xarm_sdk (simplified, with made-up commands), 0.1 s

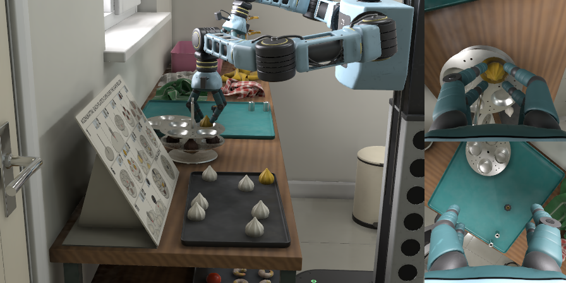R 461 -314 221, 28 20 -94, 57 -82 0, 112, tips 18 -66 131, 19 66 131, -19 66 132, -19 -66 131. L 503 89 107, 0 0 -100, -99 17 0, 25, tips 19 21 131, 19 -21 131, -19 -21 131, -19 21 131. Base. Camera 400 1782 564, 5 -95 -30, -100 -5 1
right.set_servo_cartesian([461.4, -313.8, 220.7, 179.8, -20.2, 35.1])
right.set_gripper_position(850)
right.move_thumb(18.4, -66.3, 130.9)
right.move_index(18.6, 66.4, 130.8)
right.move_middle(-18.6, 65.6, 131.6)
right.move_ring(-18.6, -66.2, 131.2)
left.set_servo_cartesian([503.0, 89.5, 107.2, 179.9, 0.1, -99.7])
left.set_gripper_position(193)
left.move_thumb(19.0, 20.9, 131.1)
left.move_index(18.6, -20.6, 131.0)
left.move_middle(-18.6, -20.7, 131.3)
left.move_ring(-18.6, 20.6, 130.8)
base.move(0.0, 0.0, 0.0)

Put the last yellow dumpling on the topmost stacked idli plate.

right.set_servo_cartesian([461.3, -313.9, 220.8, 179.8, -20.2, 35.1])
right.set_gripper_position(846)
right.move_index(18.6, 66.3, 130.9)
right.move_middle(-18.6, 65.0, 131.7)
right.move_ring(-18.6, -65.7, 131.3)
left.set_servo_cartesian([494.7, 94.4, 143.3, 179.9, 0.1, -99.4])
left.set_gripper_position(195)
left.move_thumb(19.0, 21.1, 131.2)
left.move_index(18.6, -20.7, 131.2)
left.move_middle(-18.6, -21.0, 131.3)
left.move_ring(-18.6, 21.0, 130.9)
base.move(0.0, 0.2, 0.0)
